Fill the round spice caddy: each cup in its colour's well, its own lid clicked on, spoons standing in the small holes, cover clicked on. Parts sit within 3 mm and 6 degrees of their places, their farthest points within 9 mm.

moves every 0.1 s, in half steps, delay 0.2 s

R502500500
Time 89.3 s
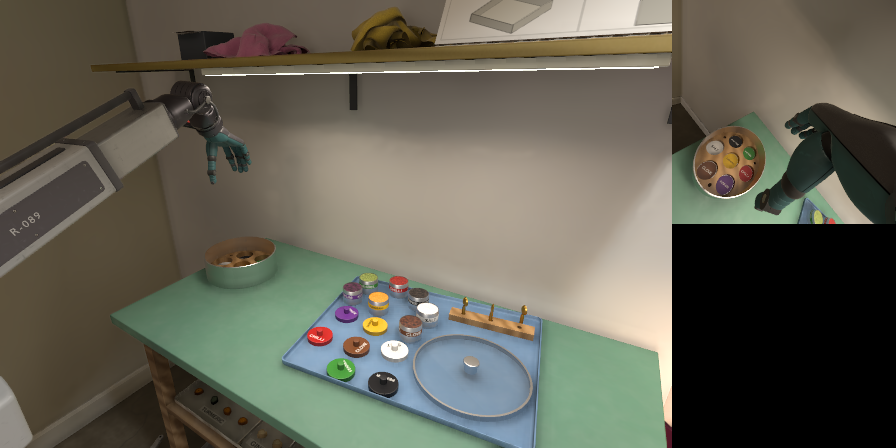C522 R424568504500600500531500595093t515490622i521603619m504605623r487605619l472601598e408526457

hold
Ri501500500r500493502l500498501
Ri502500500m501500500r500464501l501481507
Rm502500500r501442485l504457503
Rm502500500r503438464l509439482
Ri501500500r504460461l509451468
Rr503483471
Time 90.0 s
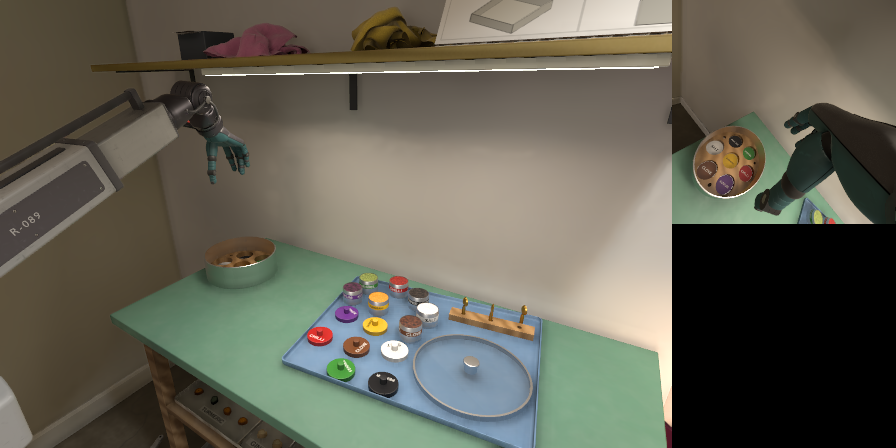C522 R424567504500600500531500595093t515490622i523603619m504605623r487584623l472591603e408526457

Rr501496487l503492484
Rl502498494
R511510496t500504500i500497501m500496500r500500497l502499497
R527528484t500507500i500494502m500493500l501500498
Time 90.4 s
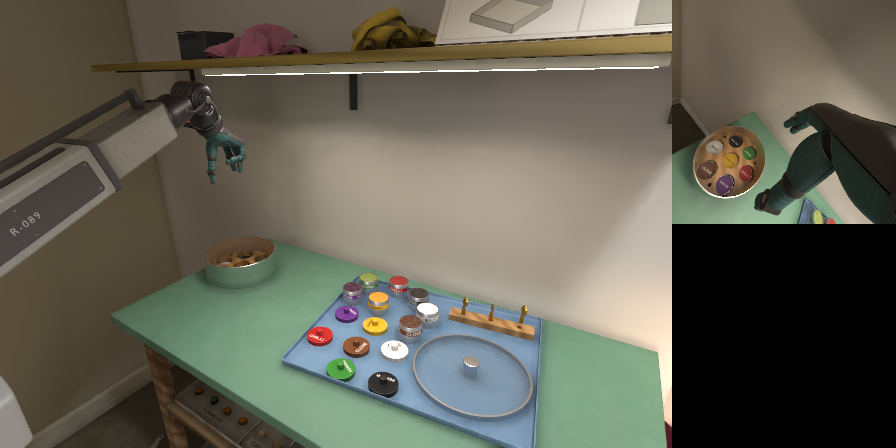C522 R424567504500600500531500595093t515490622i524603619m506605623r491532582l480534575e408526457

R550550470t500510500i500491503m500490500
R568570459t500511500i500492502m500489500
R580580451t500511500i500491502m500489500
R584586448t500505500i500496501m500495500
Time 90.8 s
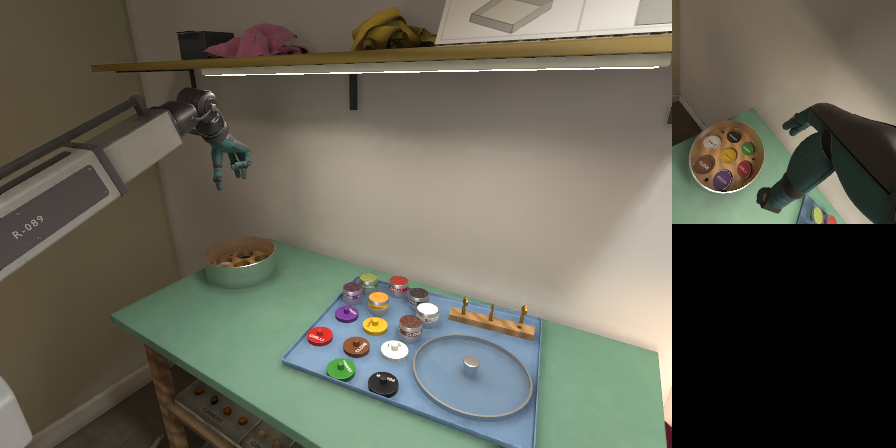C522 R429573501500600500531501595086t515497622i524598621m506599623r491532578l481532571e413530454

R587588446t500503500i500497501m500496500
R587588446t500501500i500496500
R584586448500500498500t500502500
R580584451t500503500i500498500m500497500
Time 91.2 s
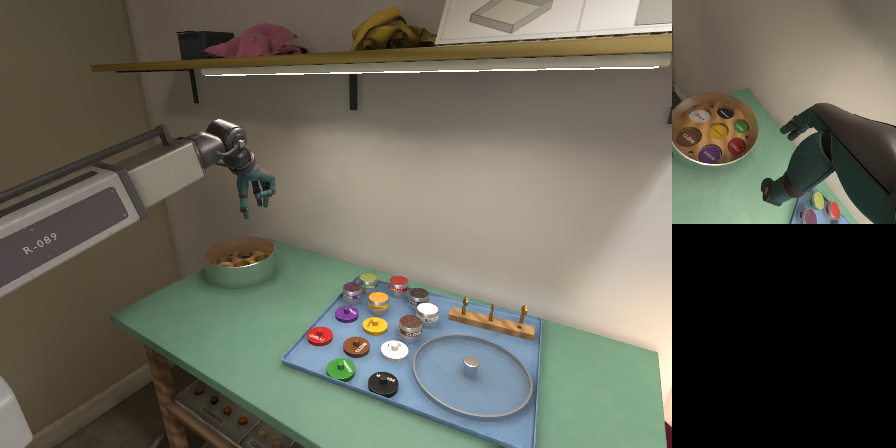C522 R446590490499600500531500595069t515506622i524590623m506589623r491532578l481532571e426545444

R564572461t501517499i499492501m500490499r500499497l501500497
R546556472t499500500i500499500m500499500r500499500l501500500
R525532484t500497500i500501500m500502500
R511514494r500500501
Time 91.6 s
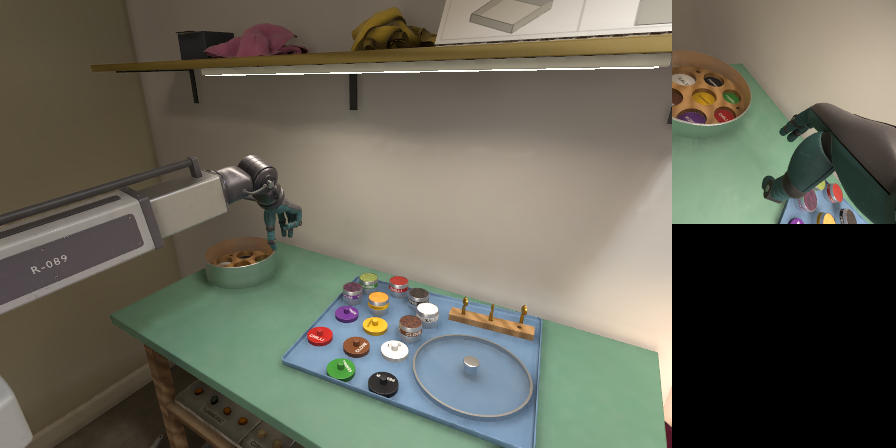C522 R462607480500600501530500595059t515511622i524586623m506585623r491532577l481532570e440559435

hold
Ri500501500
hold
hold
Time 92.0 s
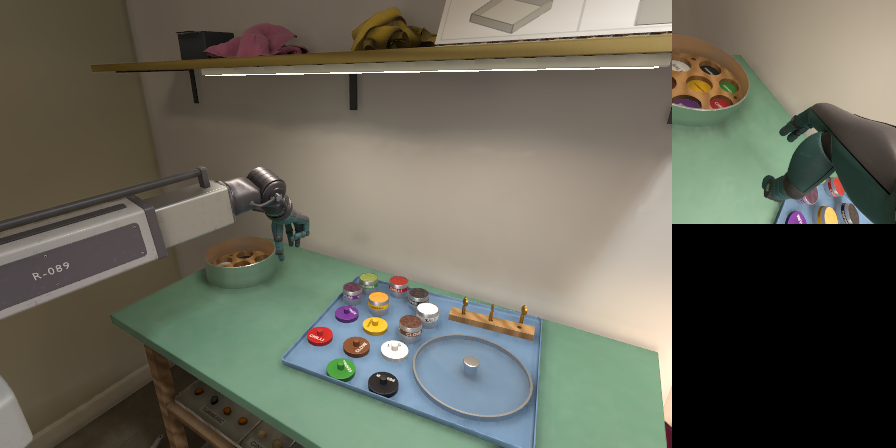C522 R465612478500600500531500595063t515509622i524587623m506586623r491531578l482532570e442563434

hold
R499500504
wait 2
R502500500
B500496500
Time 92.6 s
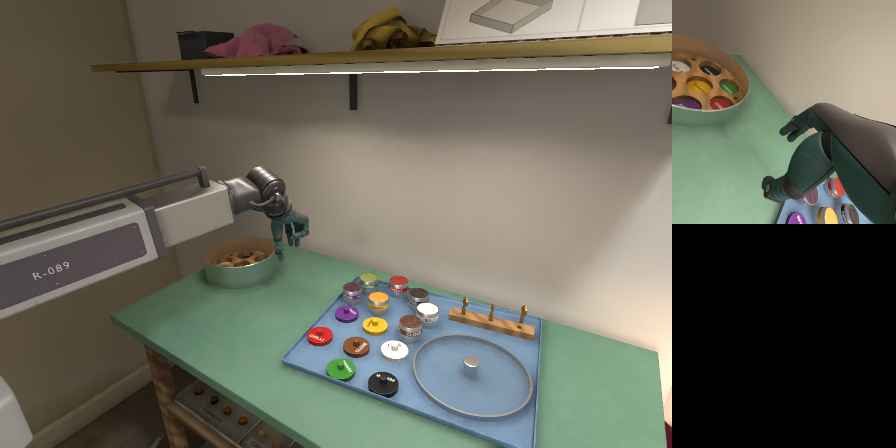C522 R465611478500600500531500595063t515508622i524587623m506586623r491531578l482532570e442563434

B500486500
B500473500
B500460500
B500449500
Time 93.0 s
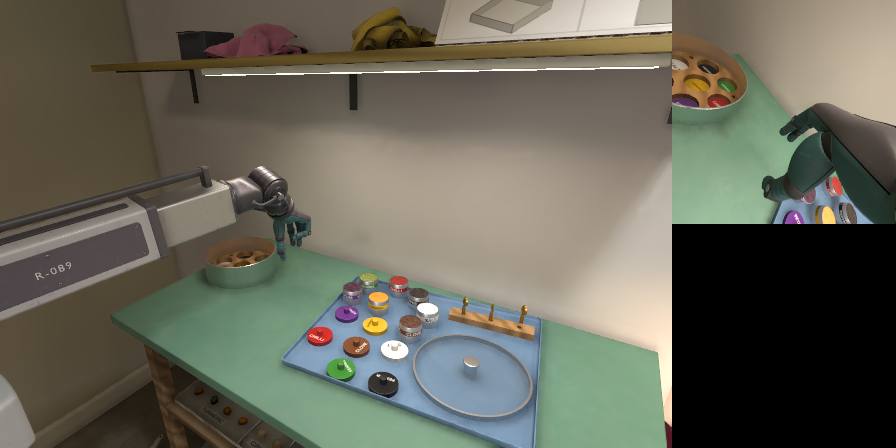C522 R468611477500600500531500595063t515508622i524587623m506586623r491531578l482532570e444563433

B500441500
B500436499
B500435499
B500436500
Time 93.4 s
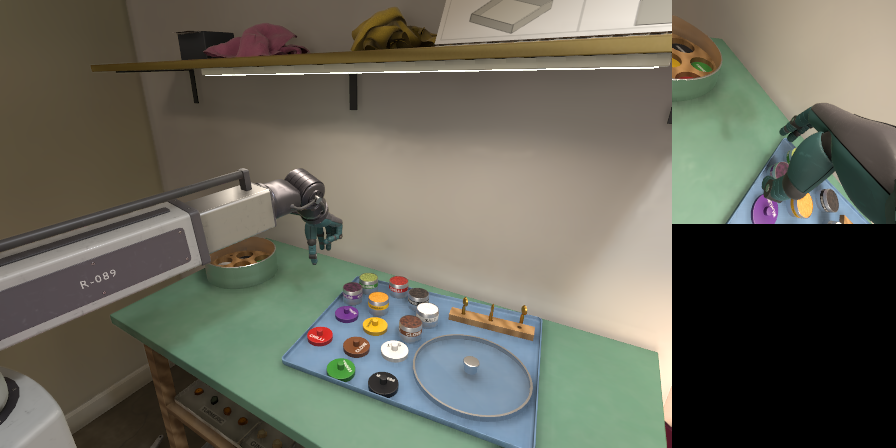C522 R489611470500600500531500595063t515508622i524587623m506586623r491531578l482532570e463563427

B500441500
B500450500
B500461500
B500473500
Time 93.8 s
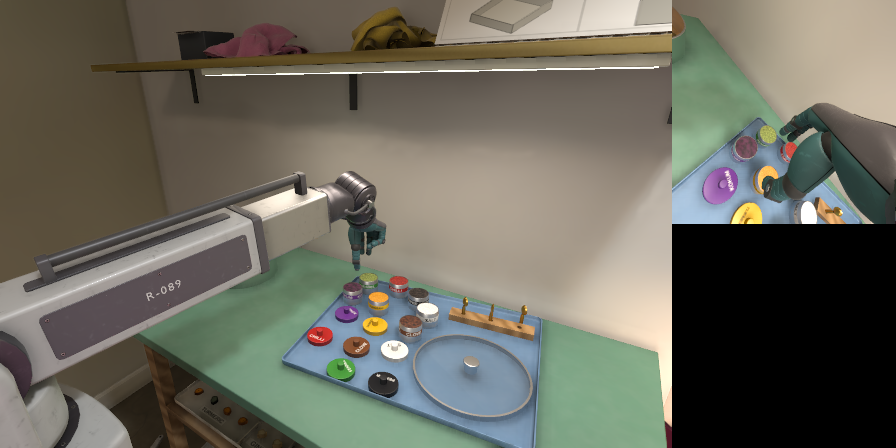C522 R514612462500600500531500595063t515508622i524587623m506586623r491531578l482532570e488563419

B500486500
hold
hold
hold
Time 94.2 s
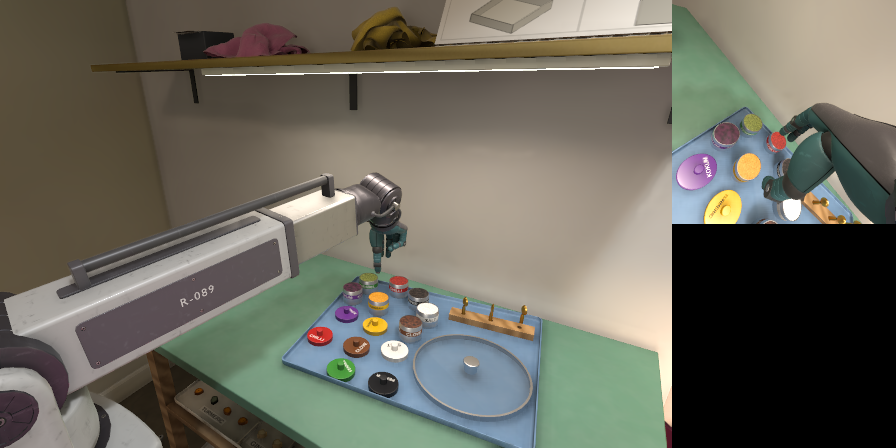C522 R523612459500600500531500595063t515508622i524587623m506586623r491531578l482532570e500563415

hold
hold
hold
hold
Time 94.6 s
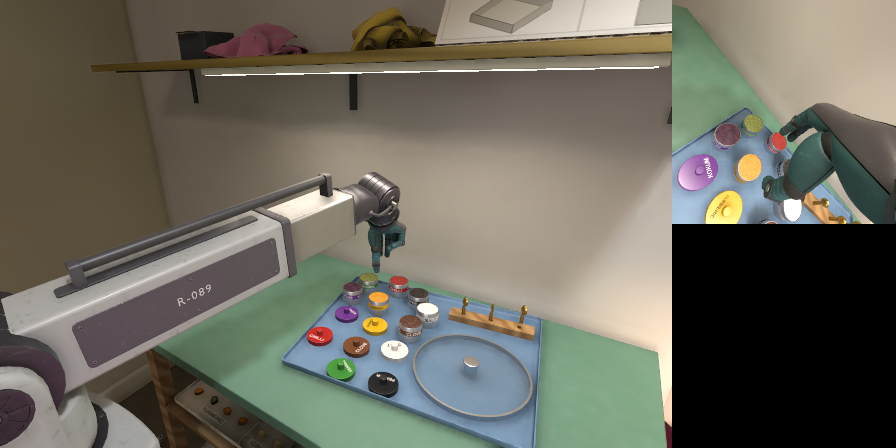C522 R523611460500600500531500595063t515508622i524587623m506586623r491531578l482532570e500563415

R509514516498500498500
R521528532497500493500
R536546551496500487500
R543558565493500481500
R546568571492500476500
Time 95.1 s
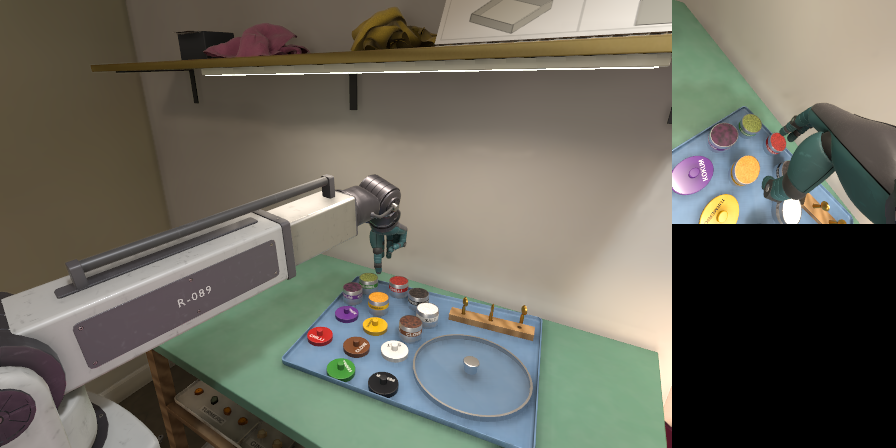C522 R525614462502600499531500595063t515508622i524587623m506586623r491531578l482532570e501565419

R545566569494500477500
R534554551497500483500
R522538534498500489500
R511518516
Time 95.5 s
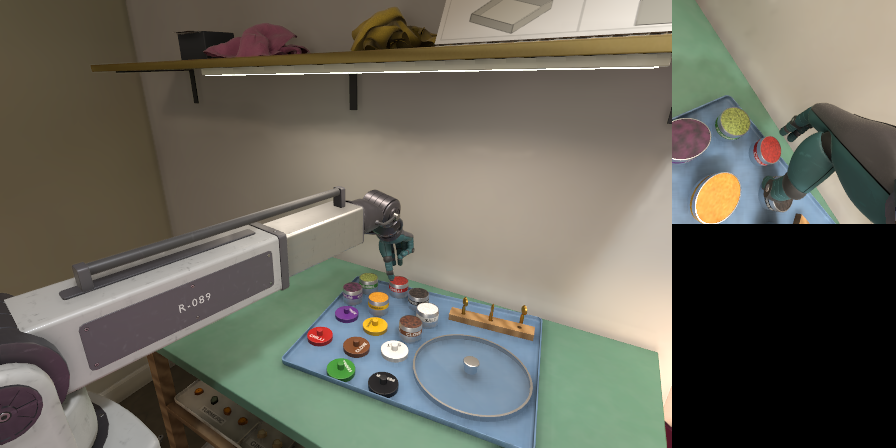C522 R535627476516599494531501595063t515508622i524587623m506586623r491531578l482532570e505576433

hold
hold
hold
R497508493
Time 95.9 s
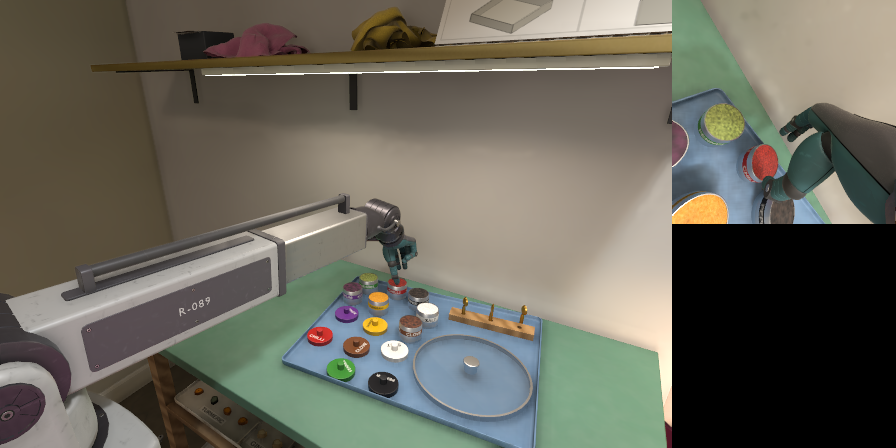C522 R538632480521598493531500595063t515508622i524587623m506586623r491531578l482532570e506580438

R492512488
R494508491
R498502498
hold
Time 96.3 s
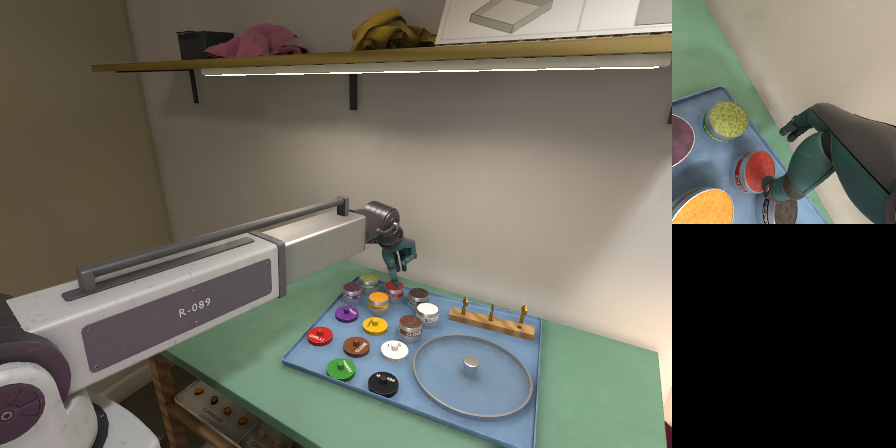C522 R537633479521598493531500595063t515508622i524587623m506586623r491531578l482532570e505581436

hold
R500514500t500504500i500497500m500497500
R500526500t500507500i500494500m500493500
R502530502t500511500i500491500m500490500
R504536503t501511500i500490500m500489500
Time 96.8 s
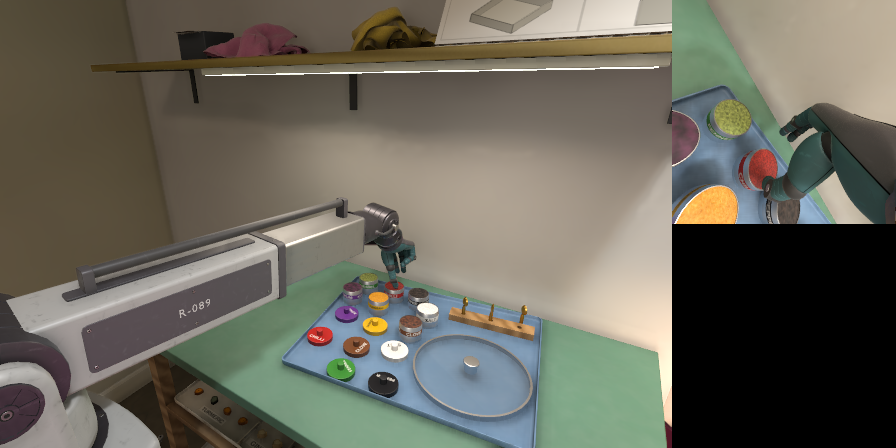C522 R537635478521598493531500595062t515509622i524586623m506586623r491531578l482532570e505582436

R506536503i500490500m500495500
Ri500496500m500495500
Rt504510501i500496500m500497500
Rt504511501
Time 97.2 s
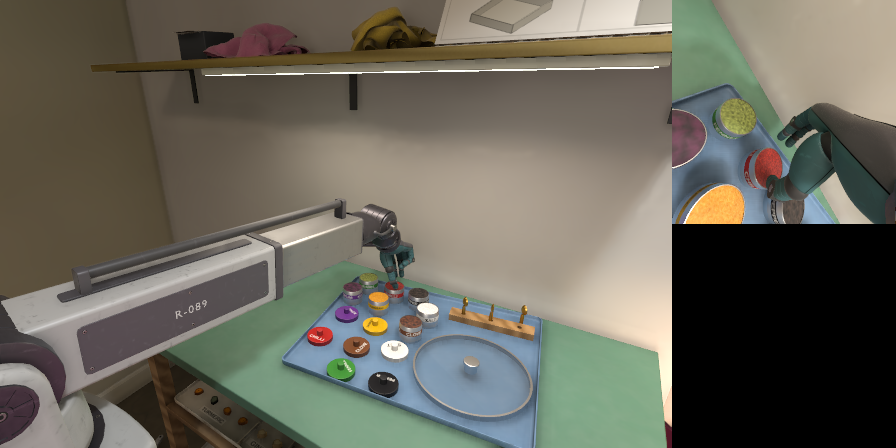C522 R536635478520598491531502595048t511512621i524575623m506575623r491531578l482532570e505583438

Rt504503500i500497500
Rt504511499i500495499m500495499r500500498l501500498
Rt505518497i499492499m500492498r500499496l502499496
Rt505523495i499491498m500491497r500499496
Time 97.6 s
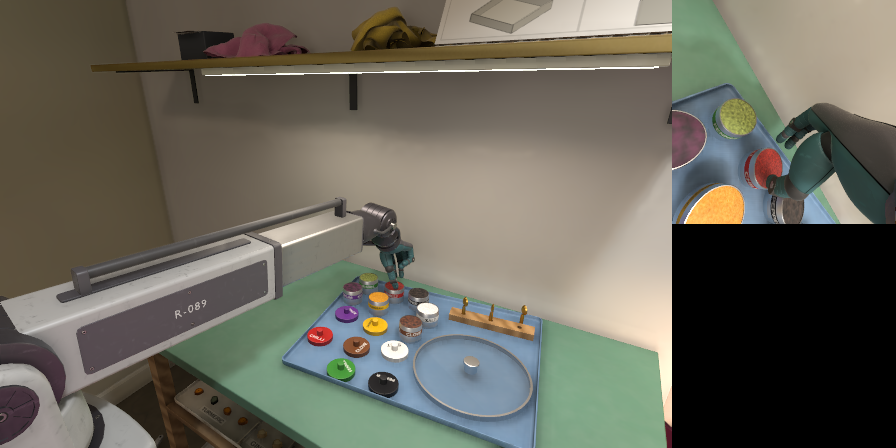C522 R536635478520597489532504595044t511512622i524571623m506572623r491531578l482532570e505583438

Rr500499496l502499496
R506532503t507518497i500497499m500497499r500499496l502499496
Rt508513499r500499496l501499496
Rr500499496l501499496
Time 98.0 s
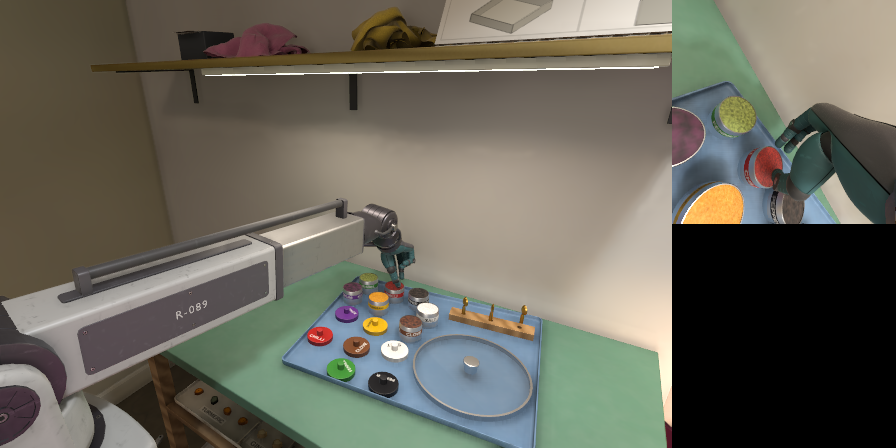C522 R536636478520597490532503595024t508523619i523562621m506563620r492530574l483531566e505583438

Ri500501500m500501500r500499496l501500497
Rt505492506i501510502m500509503r499502507l499502506
Rt508488508
Rt509485508
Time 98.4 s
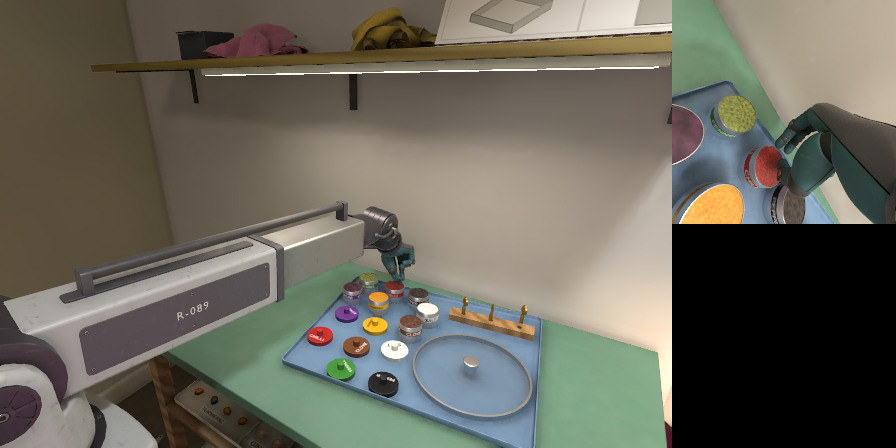C522 R537637478521597492531501595011t509535615i523561621m506562620r492529570l484530561e505584437

Rt512483508r500501502
Rt510479508l500501503
Rt512477508
Rt513476508
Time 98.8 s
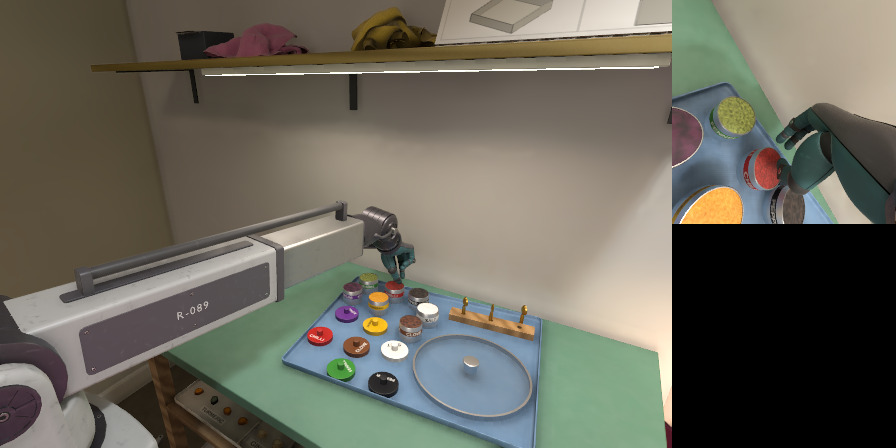C522 R537636478521597493531500595021t509535617i524571623m506570623r491531578l482532568e505584437

Rt515474507
Rt517472506
Rt518470505l500500501
Rt519469504
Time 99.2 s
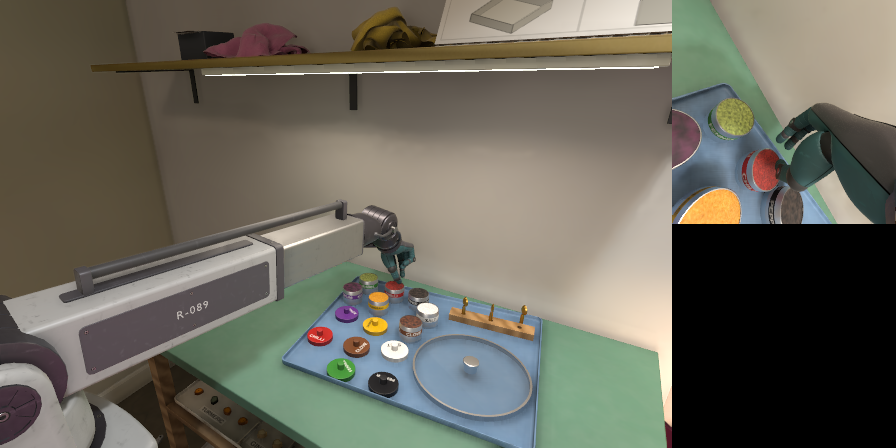C522 R537635479522597493531500595022t509534620i524571623m506571623r491532578l482532570e505584437

Rt520467504
Rt521466503
Rt522465503
Rt523463503
Rt523463502
Rt523463502
Rt523465501
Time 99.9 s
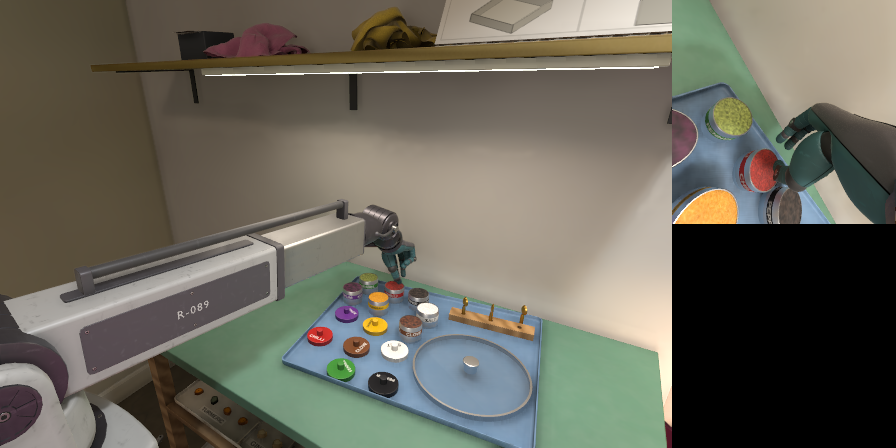C522 R537635479522597493531500595024t511532620i524571623m506571623r491532578l482532570e505583437

Rt522470500
Rt521474499
Rt520479499
Rt518485499
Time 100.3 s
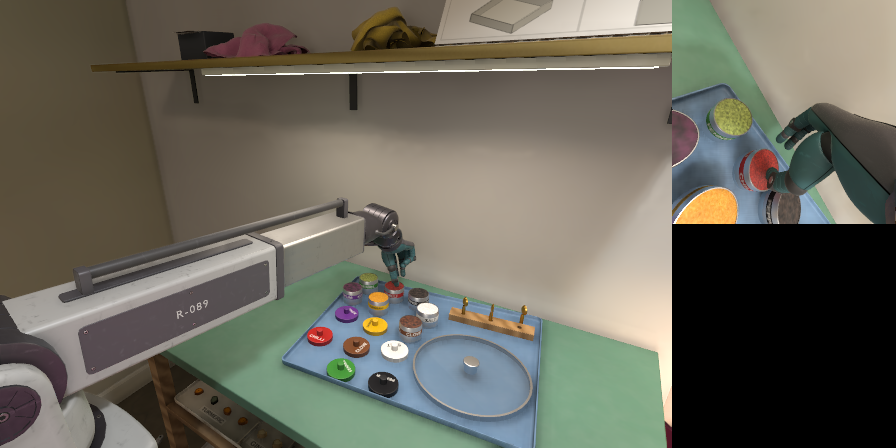C522 R537635479521597492531501595038t516517622i524571623m506571623r491532578l482532570e505583438

Rt515493500
Rt511509500
Rt509515500
Rt507520500
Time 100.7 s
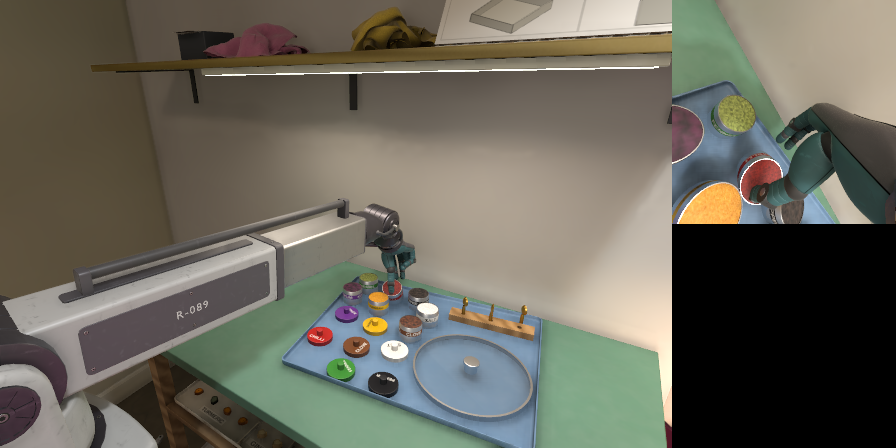C522 R537636478519598489531504595063t524492622i524571623m506571623r491532578l482532570e506583438

Rt507524499
Rt508528497
Rt506528497
Rt505528497
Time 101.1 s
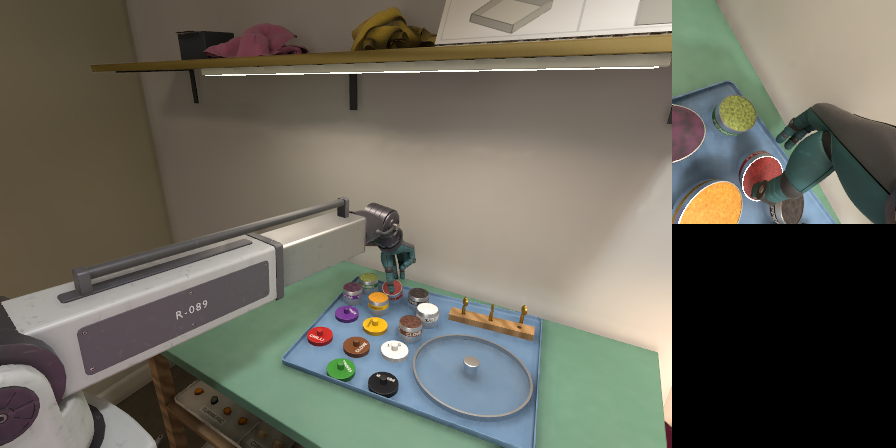C522 R536636477519598489531505595058t523498624i524571623m506571623r491532578l482532570e506583438

Rt503528496
Rt500527496
Rt502522497
Rt502521497
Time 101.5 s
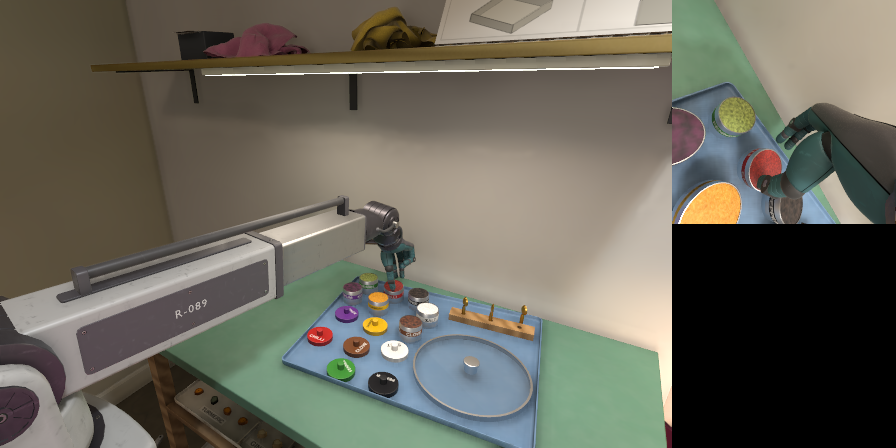C522 R536635478518598488531506595044t520512623i524571623m506571623r491532578l482532570e506582439

Rt503519498
Rt504516499
Rt505513500
Rt506508501
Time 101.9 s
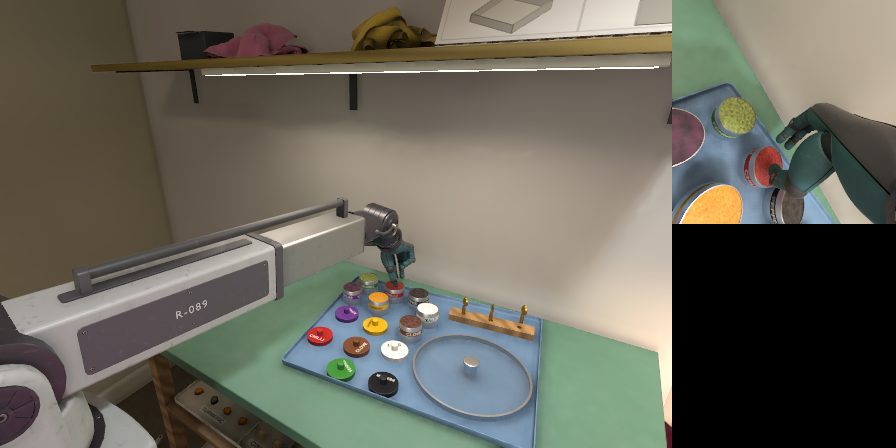C522 R536636478519598490531503595029t514526619i524571623m506571623r491532578l482532570e505583438

Rt507503503
Rt508497504
Rt508494505
Rt508491506
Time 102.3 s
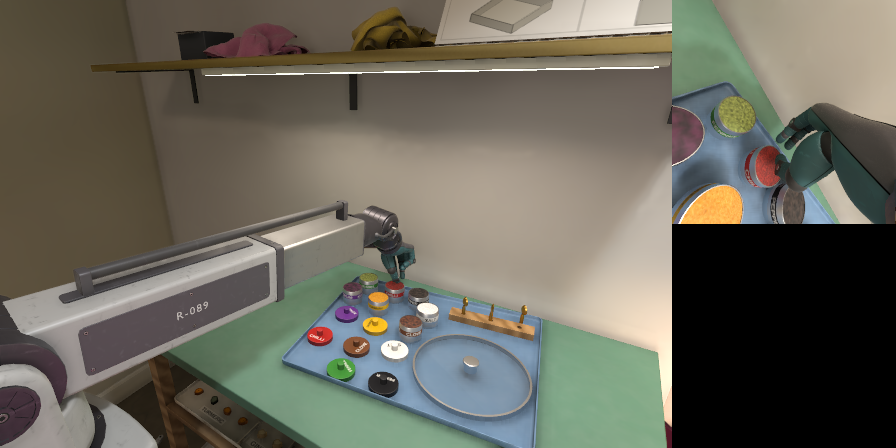C522 R537636478520598492531501595017t514539616i524571623m506571623r491532578l482532570e505584437

Rt509488507
Rt510485507
R502524502t510482507i500501500m500502500
R502506500t511475507i500505500m500505500
R500488500t511468506i500508500m500508500
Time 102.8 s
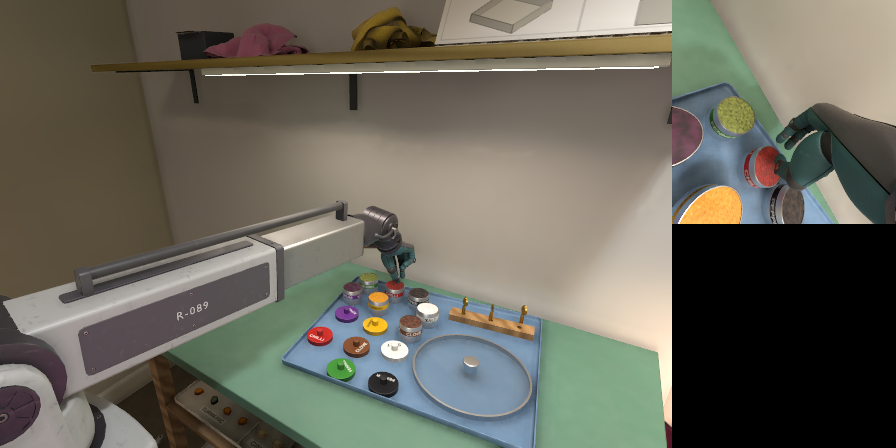C522 R537636478521598493531500595017t514538617i524571623m506571623r491532578l482532570e505584437

R500476498t511462503i500510500m500510500
R499474496500496500500t506465498i500511500m500511500
R494482487500486500500t494492498i500509500m500509500
R489498480500476500500t490506499i500505500
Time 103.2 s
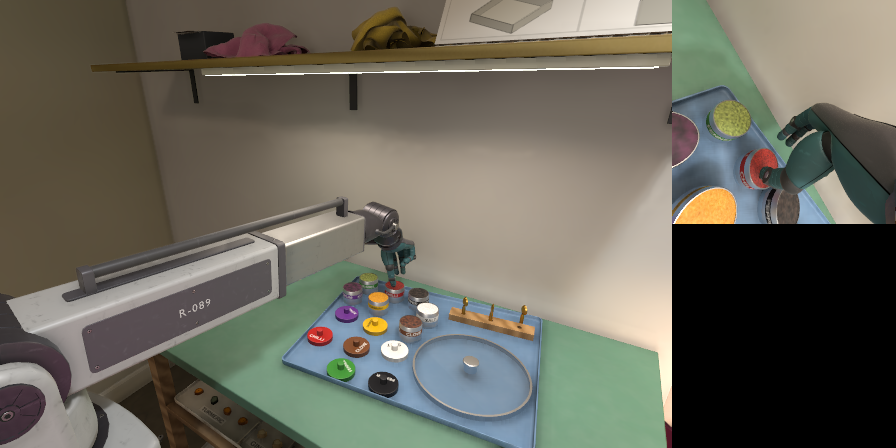C522 R537633479520598493531500595053t524510624i524578623m506578623r491532578l482532570e505581436

R490508478500472498500t491512500
R493512483500474500500
R495510491t498504500
Rt499502500
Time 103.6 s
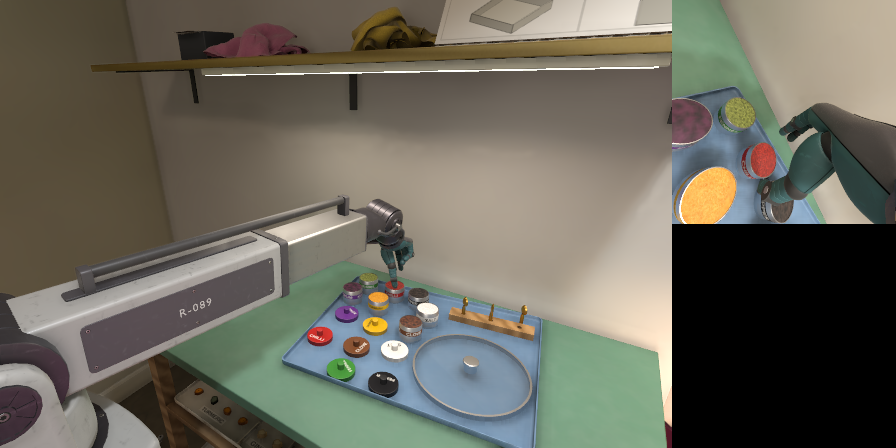C522 R535631475522597496517500599067t517504622i524587623m506587623r491532578l482532570e506579431

R500502502500500500500
hold
R500506502t500501500i500501500m500498500
R500524502t500505500i500498500m500494500
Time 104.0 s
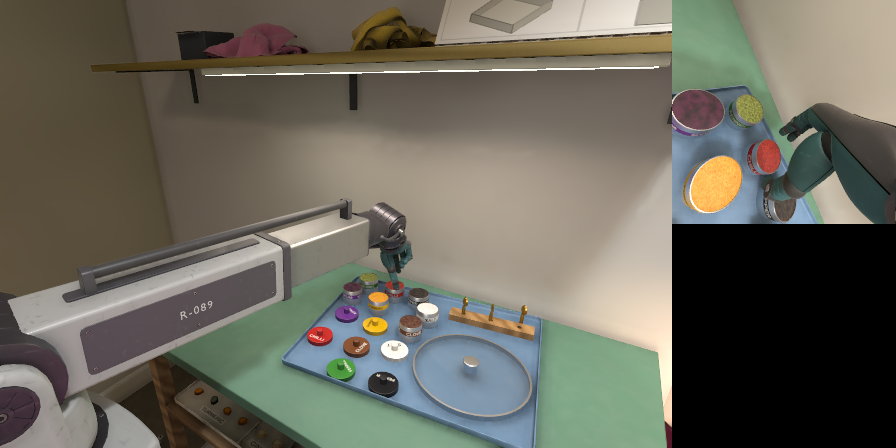C522 R534632474522598498510500599064t515508622i524587623m506587623r491532578l482532570e507580430

R499538504t500508500i500494500m500491500
R499536504t500510500i500491500m500489500
R500526502t500508500i500491500m500489500
R500514500t500494500i500491500m500494500
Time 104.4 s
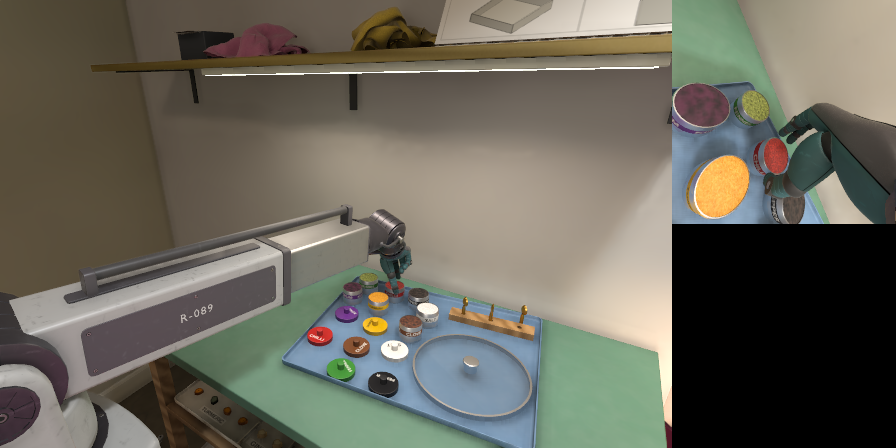C522 R534637474522598497510500599053t515514622i524583623m506580623r491532578l482532570e507584430

Rt500495499i500499500m500498499
Rt501505499i499501500m500496499r500499498l501500499
Rt501514498i499498500m500493498r500499496l501499496
Rt501521496i499492499m500488497l502499496
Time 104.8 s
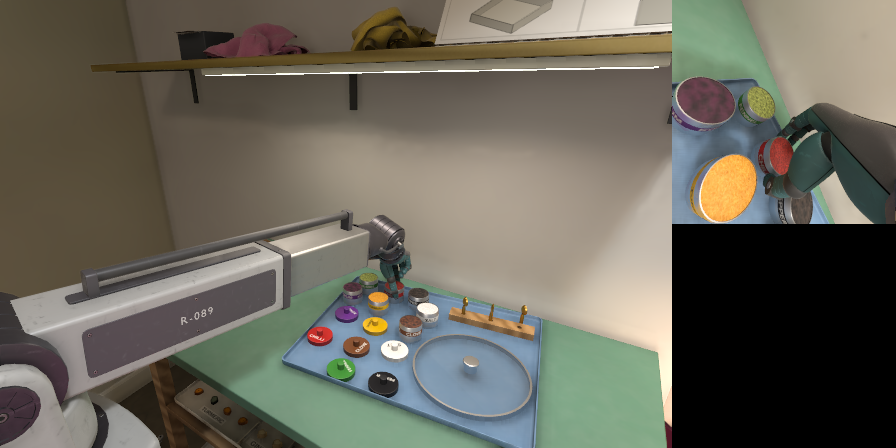C522 R534640474522598498510500599049t515511622i524576623m506574623r491532578l482532570e507587430

Rr500499496l502499496
R500496502t500519496i499490498m500485496r500499496l501500496
R500480502r500499496l501499496
R495454503r500499496l501499496
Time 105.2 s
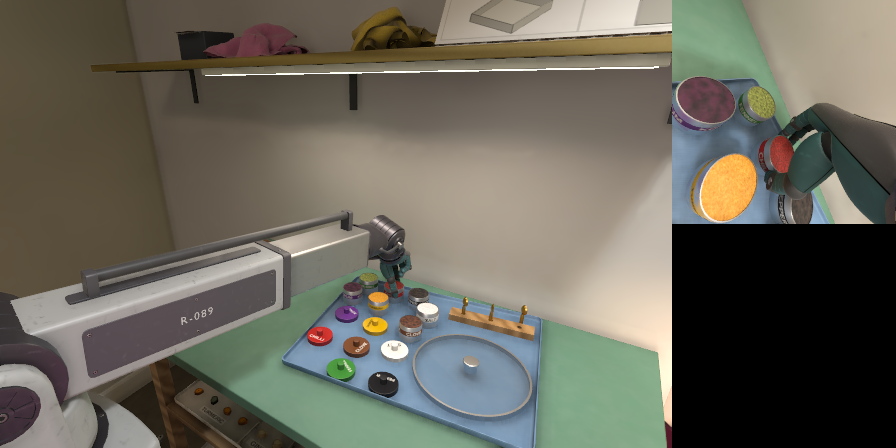C522 R534640474522598498510500599044t516516622i523576623m506574623r491530575l483531565e507587430

R484422507r500499496l501500496
R465406514
R432412527500502500500i500492500r500499496l500500498
R404432540t500521496r500499496l500500498
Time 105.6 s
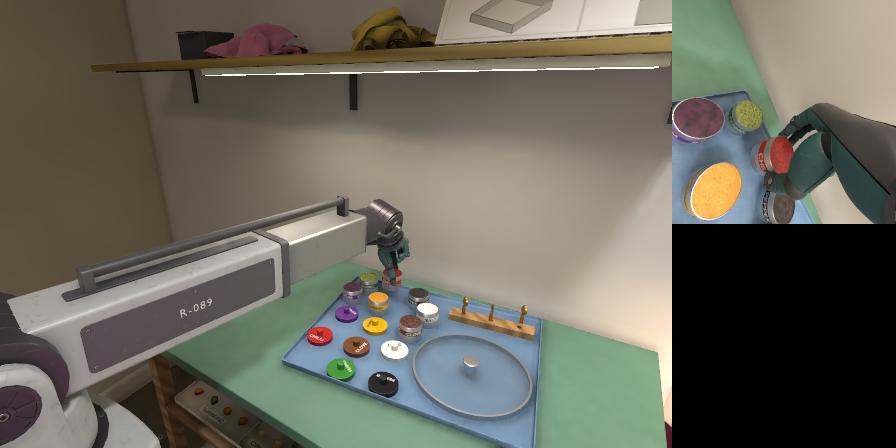C522 R532628475522598498511500599044t516515622i523575623m506573623r492529570l484530560e505579431

R386460547500504500500
R379482550i499492499r500500496
R375498551500504502500
R375506551500504502500
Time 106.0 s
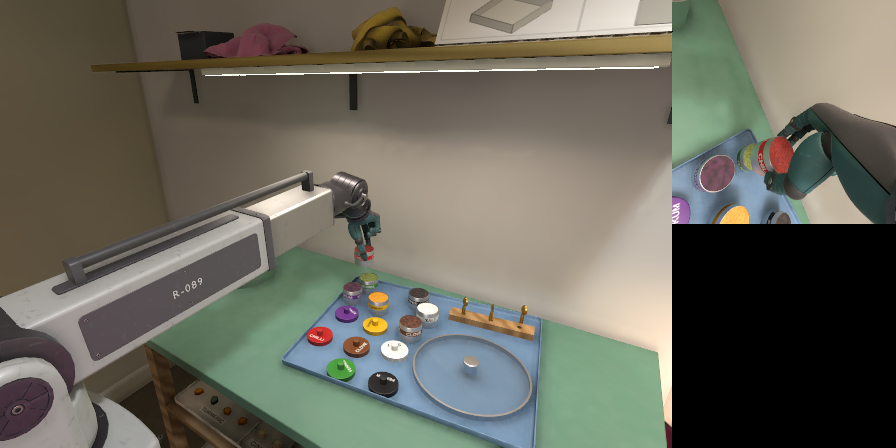C522 R512616483522597497513500599044t515515622i524575623m506573623r492528567l484530557e489567436

R375510551500504500500
R378510549502504500500
R378510549502504502500
R378508549500504502500
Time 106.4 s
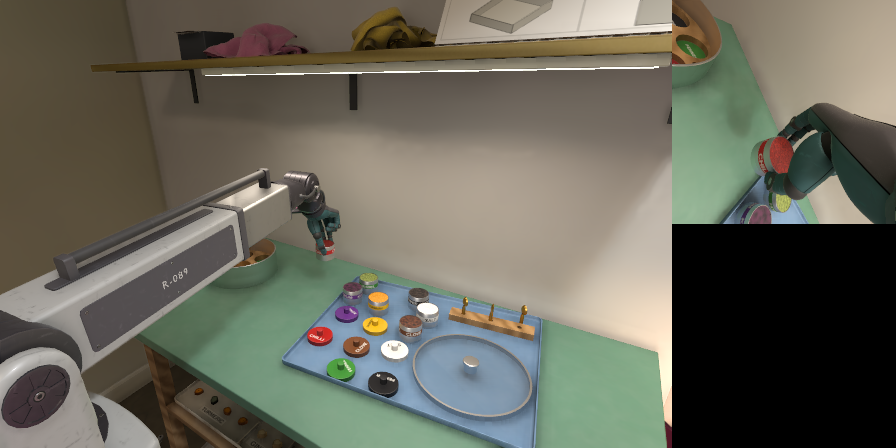C522 R486617494522597496516500599044t515515622i524575623m506573623r492528566l484531557e466567444

R377508551
R378508549500504500500
R382510548
R393512544502502502500
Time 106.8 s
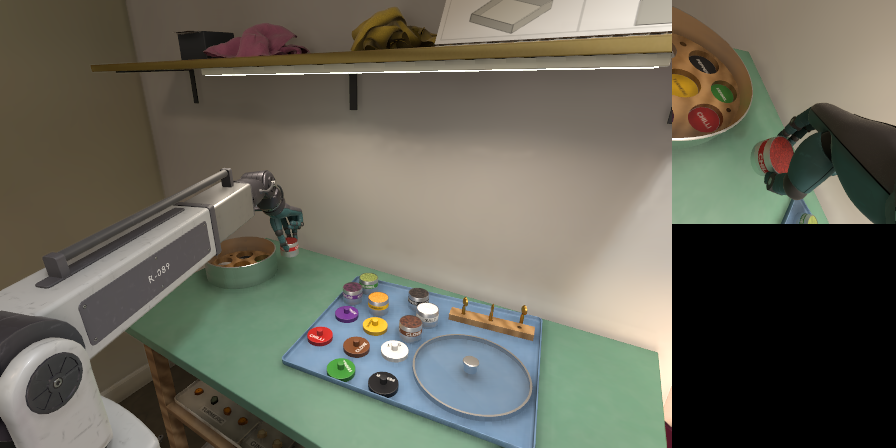C522 R460618504522597495518500598044t515515622i524575623m506573623r492528566l484531557e444569453

R419512534
R448512521
R478506508t502521495r500500497
R496502501
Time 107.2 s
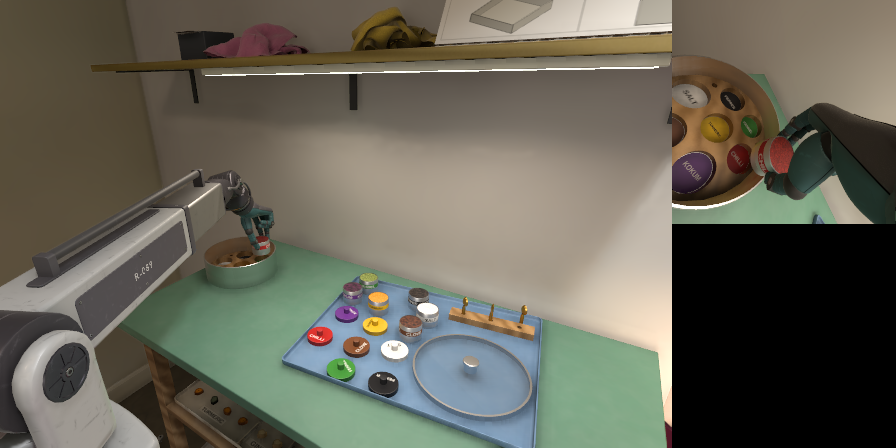C522 R440621512522597496520500598044t515515622i524575623m506573623r492528566l484531557e425571462

hold
hold
hold
hold
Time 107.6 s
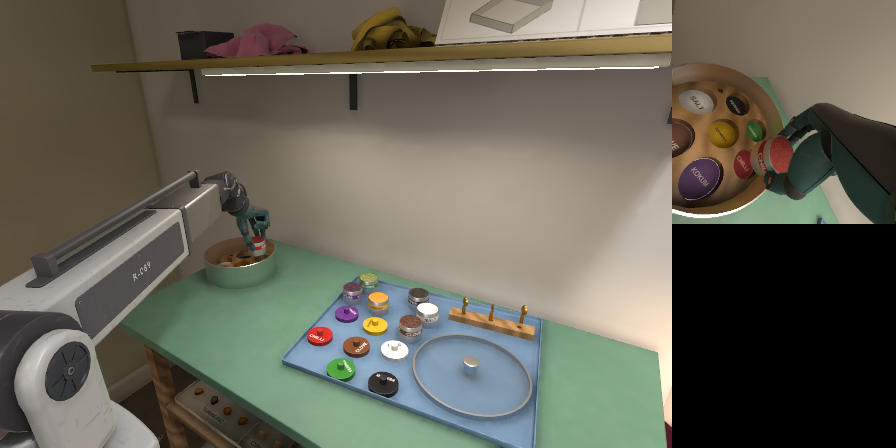C522 R438621513521598496520500598044t516515622i524575623m506573623r492528565l484531556e423571462

R504500501
R506500499
hold
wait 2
R504518499
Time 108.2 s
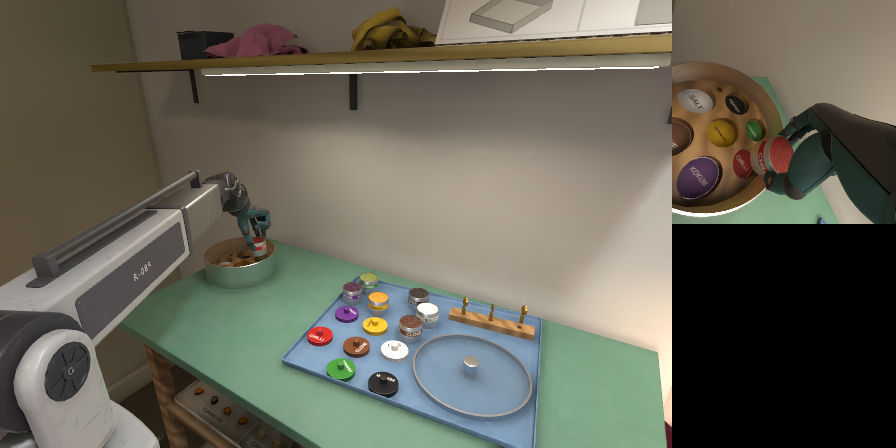C522 R439622513521598496520500598044t516515622i524575623m506573623r492528565l484531556e423571462

R508538499t500520495r500501498
R508552499
R504554501
R502544498
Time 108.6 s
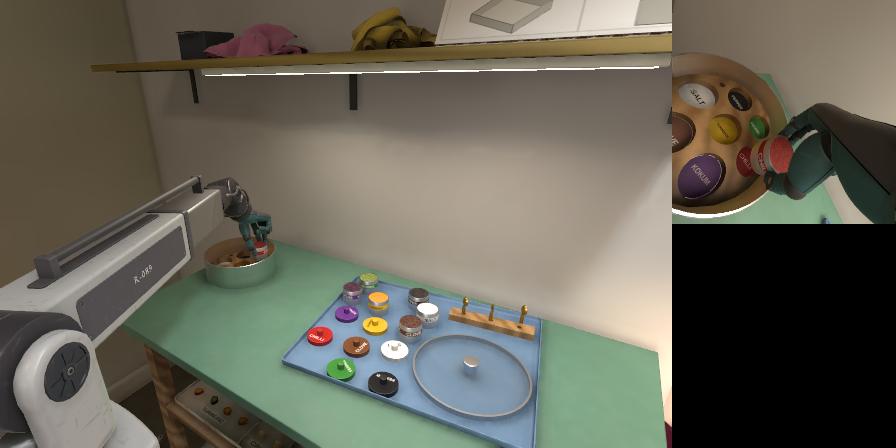C522 R439627513521598496520500598044t516515622i524575623m506573623r492528565l484531556e424575462

R502528500
R502518500
R502516500
R502518500
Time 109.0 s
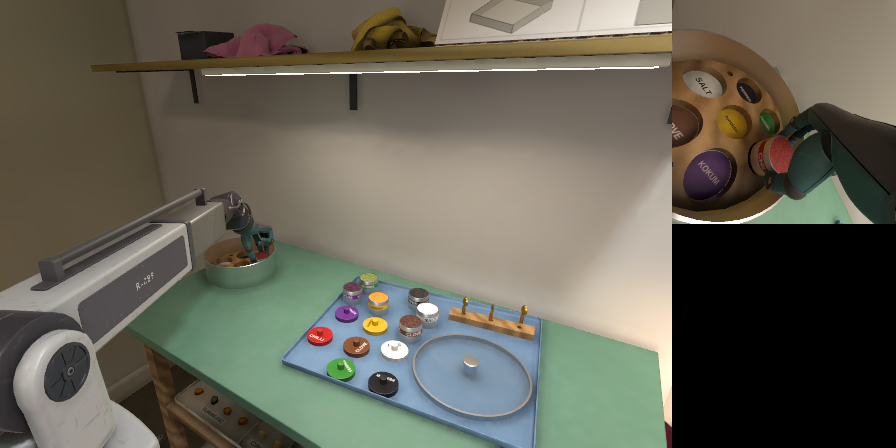C522 R440634512521598496520500598044t516515622i524575623m506573623r492529564l483531556e424582462

R502518500
hold
hold
hold
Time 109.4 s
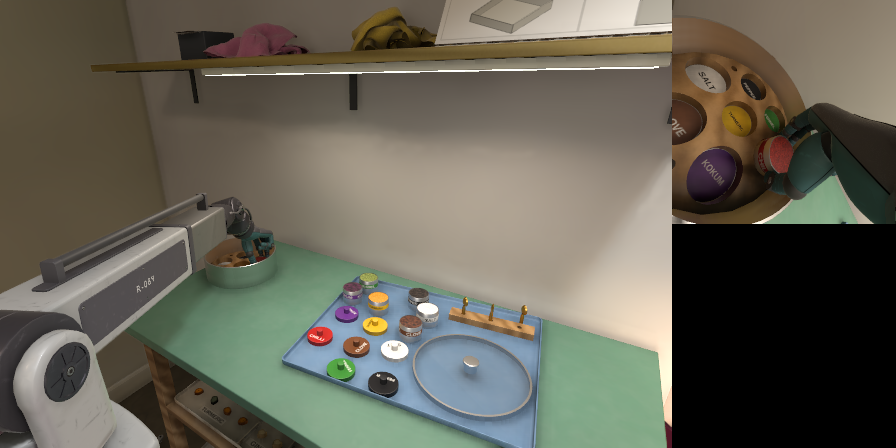C522 R440639512521598496520500598044t516515622i524575623m506573623r492529564l483531556e424585462

hold
R502502500t499515497i500494499m500490497
R502504500t500505499i500498500m500496499r500500499l500500501
R502504500t500499500i500501500m500501500r500500501l501500500
R502502500r499500500l501500500
R502502500t500499500i500501500r500500499l501500500
